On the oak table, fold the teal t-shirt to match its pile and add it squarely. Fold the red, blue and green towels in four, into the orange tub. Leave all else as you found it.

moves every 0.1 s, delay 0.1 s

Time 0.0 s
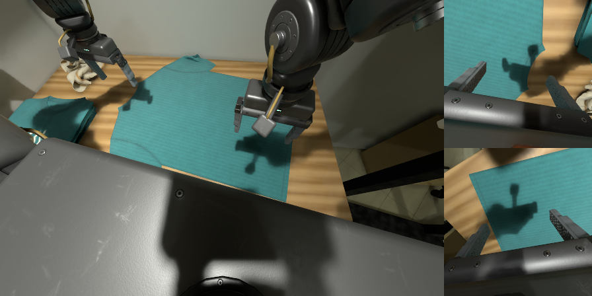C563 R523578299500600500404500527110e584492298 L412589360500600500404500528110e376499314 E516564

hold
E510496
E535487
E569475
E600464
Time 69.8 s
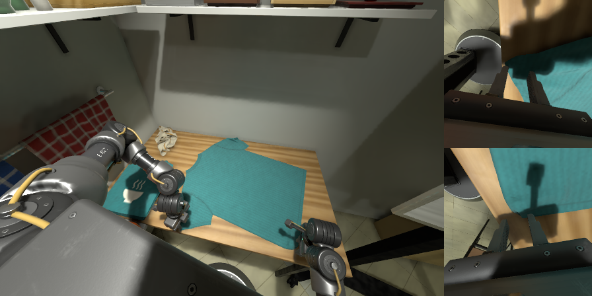C545 R580686286501600500540500592035e563648212 L453685311500600500540500592035e409585347 E523546

hold
R495502501 L499503500
R491505502501500500500 L499506499
R487507502502500500500 L498509499
R487508502503500499500 L498510499
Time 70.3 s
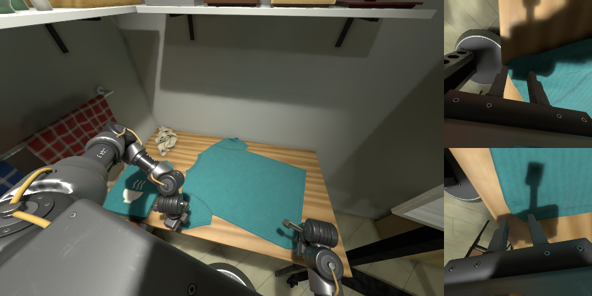C545 R577687287501600501540499592035e562648212 L452687311500600500540500592035e409586346 E523546

R489509502503500499500 L498511499e501505498
R492509502503500499500 L499509499e502504499
R496509501 L500508500
R499509500 L500507500
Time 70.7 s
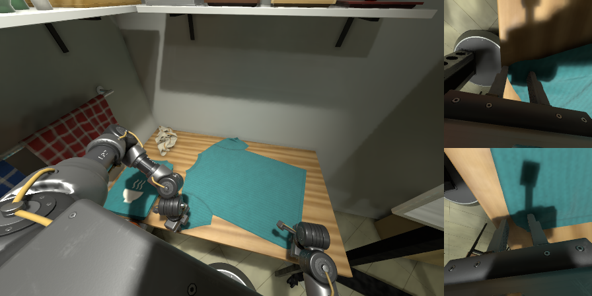C545 R573690288502600504540495592035e562648209 L452691311500600500540500592035e409588345 E523546

R500508500 L500505500
R500506500 L500504500500500500497
R500503500
hold
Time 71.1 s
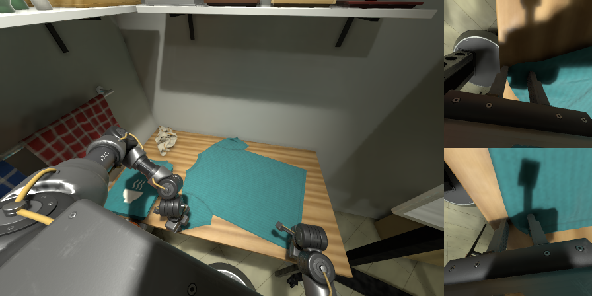C545 R573693288502600505540495592035e562648209 L452693311500600500540500592033e409589345 E523546

hold
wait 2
R500502501500500500495 L501501501500500500495
R501502502500500500489 L501501502500500500490
R502502504 L501501503
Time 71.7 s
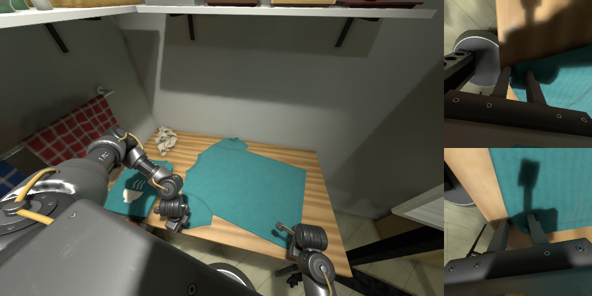C545 R573693288502600505540495592036e562648209 L452693311500600500540500592028e409589345 E523546

R502502504499500500490 L501501504500500500494
R502501504 L502501504
R501502503500500500496 L502501504500500501495
R502502503 L502501504
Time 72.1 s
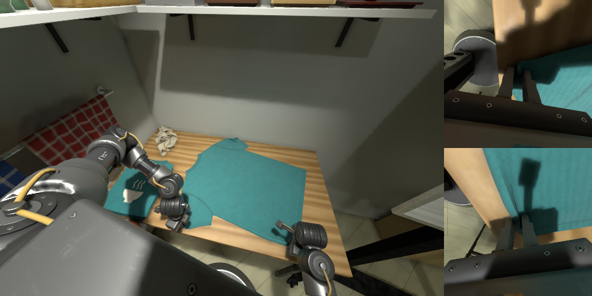C545 R574693289502600505540495592016e563648210 L453693312500600500540500592017e409589345 E523546

R502501503500500500494 L501501504500500500494
R502501504499500500494 L502501504500500500494
R502502504 L502501504
R502502503500500500500
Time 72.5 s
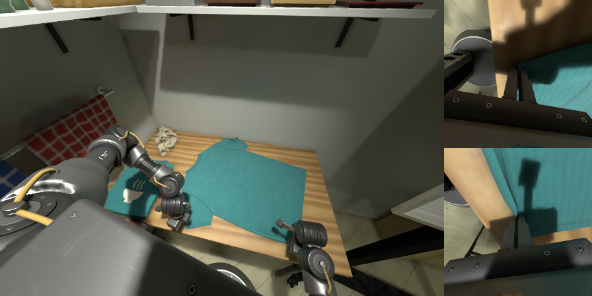C545 R574693291502600505540495592003e563648212 L453693313500600500540500592005e410589345 E523546

L501501502
L500501501500500500490
hold
L500501501
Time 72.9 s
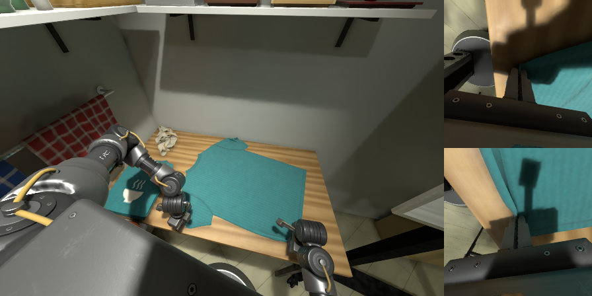C545 R575693291502600505540495592003e563648212 L453693314500600500540500591003e410589346 E523546

hold
hold
R501499501 L501493503501500500500
R501496502501500499500 L503485506502500499500
R502492504502500499500 L505476510502500499500
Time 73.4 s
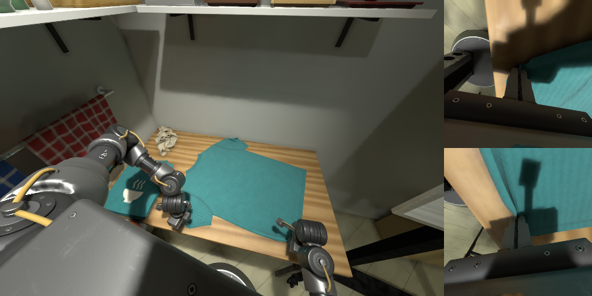C545 R575692291502600505540494592003e563648212 L454691315500600500540500591003e410588346 E523546

R502490504502500499500 L505472512502500499500
R502488505502500499500 L506469515503500499500
R502488505503500499500 L507469517503500499500
R503489507503500499500 L509470519503500499500e507473510
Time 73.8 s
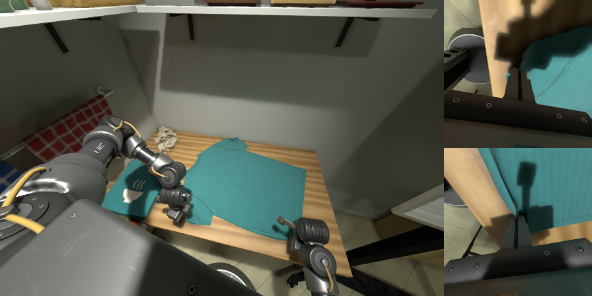C545 R575688293504600508539491591003e564648213 L456680320502600504540495591003e409581348 E523546

R503490507503500499500 L509471521503500499500
R504491508 L510473523
R504492509 L512474526
R505492512 L514474531
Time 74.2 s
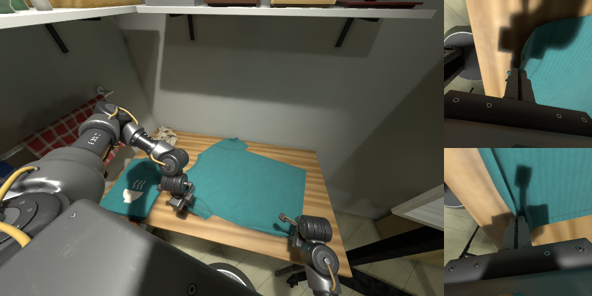C545 R577685296505599511539488591003e565647214 L460668329503600507540492591003e411570351 E523546

R505492513 L515475535
R507492515 L516477538
R507494515 L517480539
R507495516 L517484540e511483504
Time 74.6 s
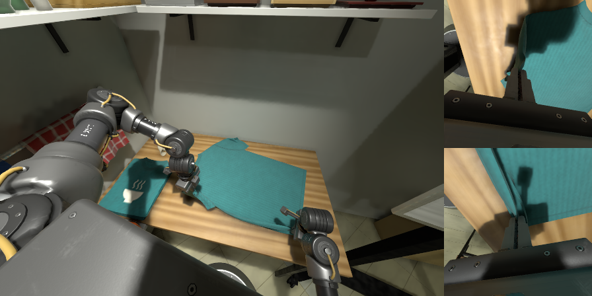C545 R579681302505599511539488591003e566647220 L466659343503600507540492591003e412561353 E523546

R506497515 L517490539e514488504
R506499515498500501500 L517498539500500500500e516495504
R506502515496500501500e500496522 L517504539498500501500e520500505
R507503516496500502500e501496525 L517510540497500501500e525504506
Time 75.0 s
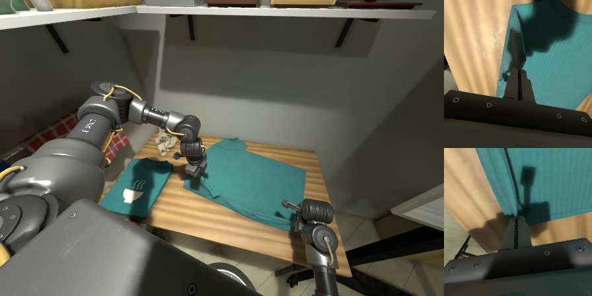C545 R582681308504599509539490591003e567647227 L473656358503600506540493591003e417557355 E523546

R508506516495500502500e502498525 L518515542497500501500
R507505516496500502500 L518516540498500501500
R506506514496500502500 L515517536498500501500
R505505511497500501500 L512516529498500501500
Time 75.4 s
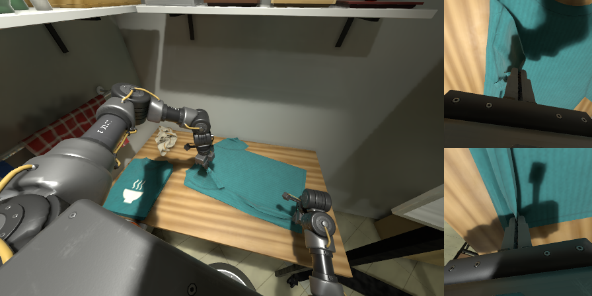C545 R584683314501600503540497592003e567644237 L480661374501600501541498591003e429559357 E523546

R503503508497500501500 L509512521
R502502504 L505507511
hold
hold
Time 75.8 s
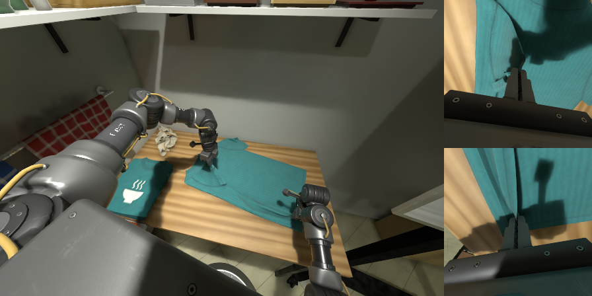C545 R586684317500600499540501592003e568642242 L483666382500600500541500591003e438563357 E523546

hold
hold
R500500500
hold
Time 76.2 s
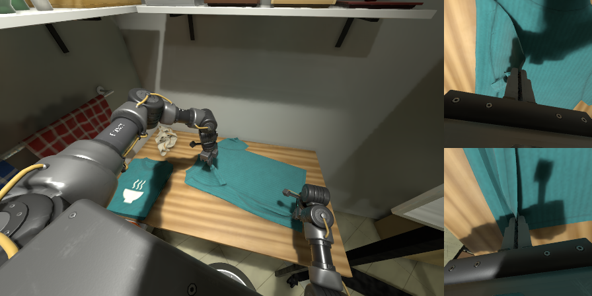C545 R586684317500600500540500592003e568642242 L483666382500600500541500591003e438563357 E523546

hold
hold
R501500502499500500500 L502504504
R502501504497500501500 L504509510
R503502506496500502500 L506514514
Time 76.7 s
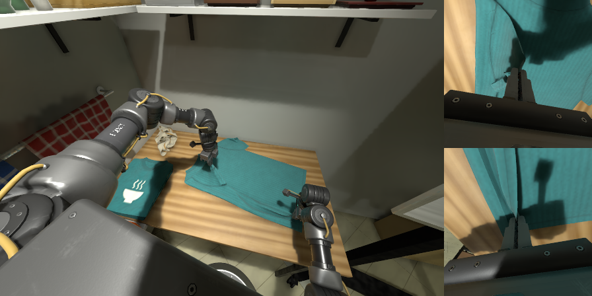C545 R586684317500600499540501592003e568642243 L484666383500600500541500591003e439563358 E523546

R504502508495500502500 L507516517
R505502508494500502500 L509518519
R505501509494500502500 L509518520
R504502508494500503500 L508517519
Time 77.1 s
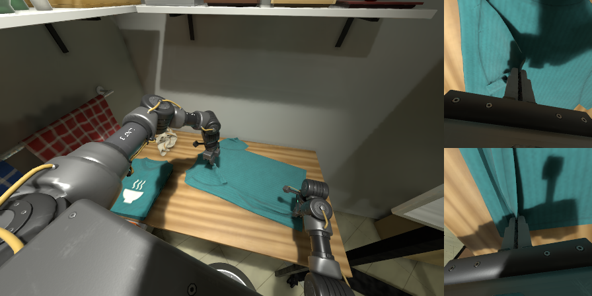C545 R587685320497600492539508592003e570639249 L486672389500600500541500591003e447568356 E523546

R504501507495500503500 L508516518500499501500
R503501505496500502500 L506513515
R502500504497500501500 L505510510
L502505506
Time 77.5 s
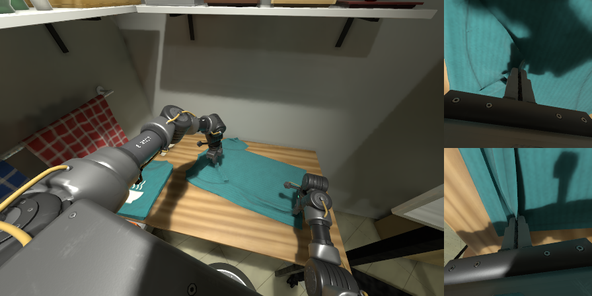C545 R589686323494599485539516591003e571636256 L489679396500600499540501592003e460576353 E523546

R500499501
hold
hold
hold
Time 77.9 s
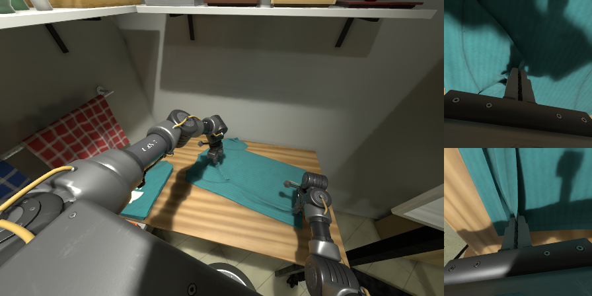C545 R589686323493598484539518590003e572635257 L490680398499600499540501592003e463578352 E523546

hold
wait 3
R500500500500500500517 L500499500500501500517
hold
hold
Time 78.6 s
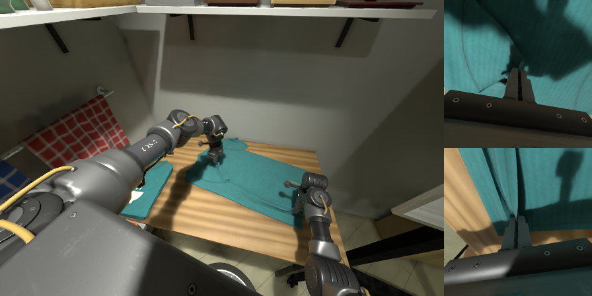C545 R589686323493598484539517590003e572635257 L490680398499600499540501592003e463578352 E523546

hold
R500500500500500500520 L500500499500499500520
R500500501
R501500502 L500500500
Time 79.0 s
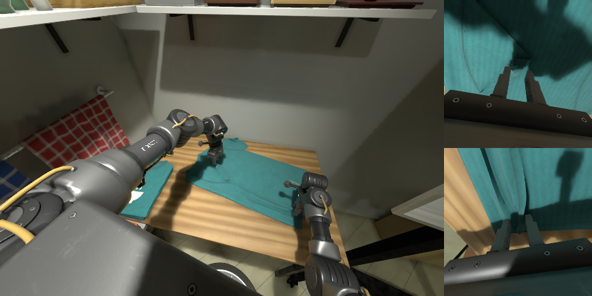C545 R589686323493598484539517590034e572635257 L490680398499600499540501592035e463578352 E523546

R501500503 L500500501
R502499504 L501500502
R502498504 L501499502
R502496504 L501496501
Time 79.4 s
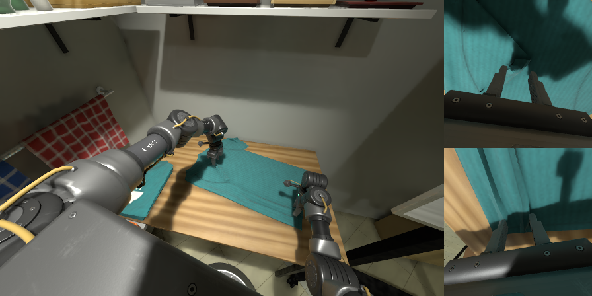C545 R590686325493598484539517590040e572634259 L490680398499600499540501592040e463578352 E523546

R502492504 L500492500
R502487504 L500487500
R501485504 L499484499
R501485503 L499483499
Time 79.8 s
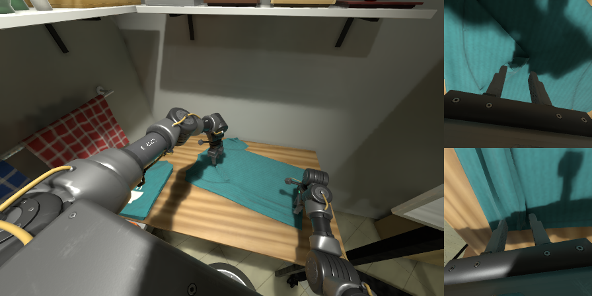C545 R590683326493598484539517590040e573633260 L490677398499600500540501592040e462576352 E523546

R500490501 L500488500
R500496500
hold
hold
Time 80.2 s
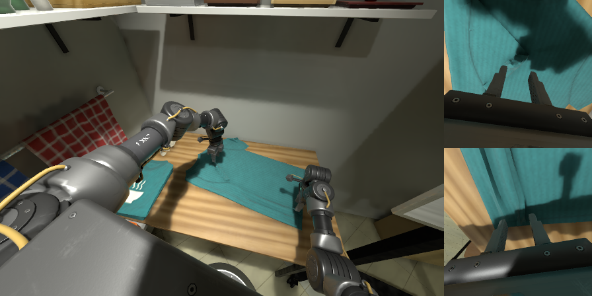C545 R591679327493598484539517590040e573632261 L490672398499600500540501592040e460572354 E523546

hold
R497500497501500500496 L492501491500500500496
R495501494501500500492 L484502482500500500492
R492502491502500499500 L478503474e455490506
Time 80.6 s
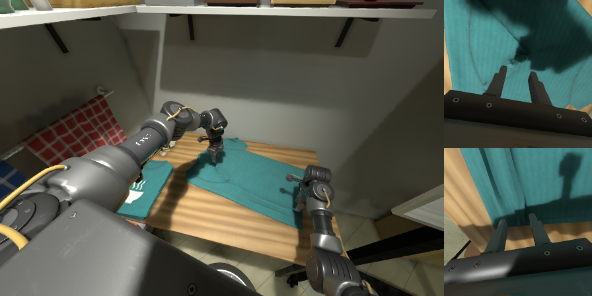C545 R590679327493599484539517590040e573633261 L489673397499600499540501592039e458572354 E523546

R490503490503500498496 L475505471500500499496e456492505
R490504490504500498500 L473507469
R491505490505500498496 L474508468500500500496
R491506490505500498500 L475510469
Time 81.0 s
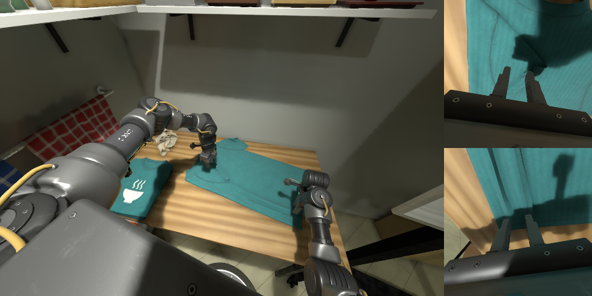C545 R587680323495599488539513591028e571636255 L480675386500600500540500592028e440569357 E523546

R491506490506500498496 L476512471499501500496
R492507491506500497500 L479512476
R494508492506500497500 L483513481
R495511493 L487517486
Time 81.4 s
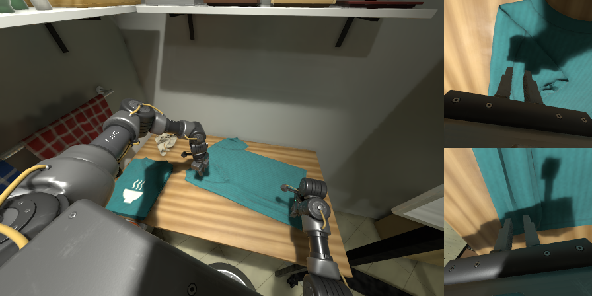C545 R583682320499600496540504592020e568641247 L470679375500600500541500591020e427571355 E523546

R496514493502500500500 L490520490
R496515495 L494521494
R497516496 L495521495
R498513498 L498517497e504509498
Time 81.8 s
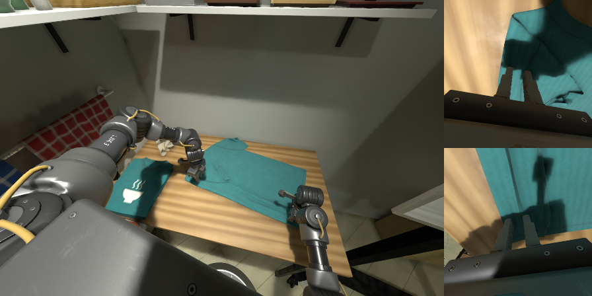C545 R581687317500600500540500592020e567643241 L466686371500600499541501591020e424575354 E523546

R500511499 L499512499
R500508499 L501507500
R500506499 L500506499
R500503500
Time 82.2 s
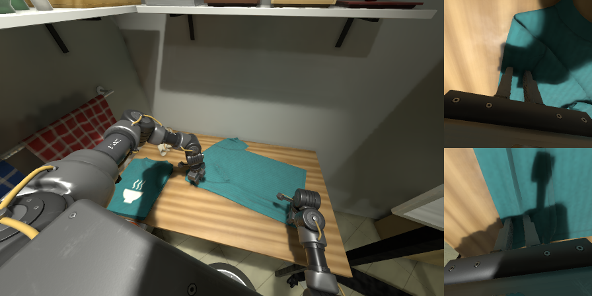C545 R581692316500600500540500592020e566643240 L465692370500600499541501591020e426579353 E523546

L500502500
hold
hold
R499502496 L498502495
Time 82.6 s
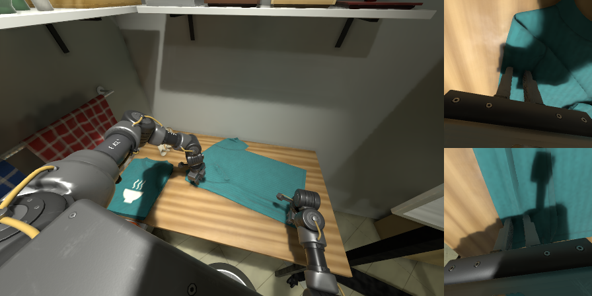C545 R581692317500600500540500592020e567643241 L465692370500600499541501591020e426579353 E523546

R497502491 L495502489
R495502486 L493502483
R493502484 L491501479
R492502483 L490501478
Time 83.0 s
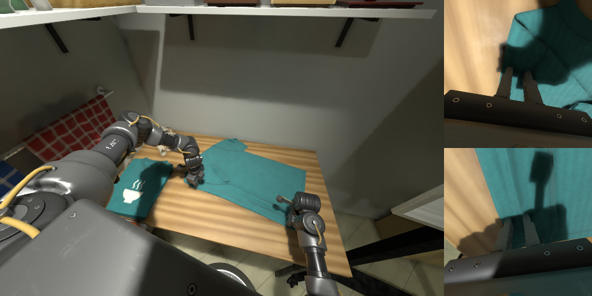C545 R580692313500600500540500592020e566644237 L464692366500600500541500591020e423579353 E523546

R493502483 L490502478
R494502485 L492502482
R496502489 L494501486
R498502494
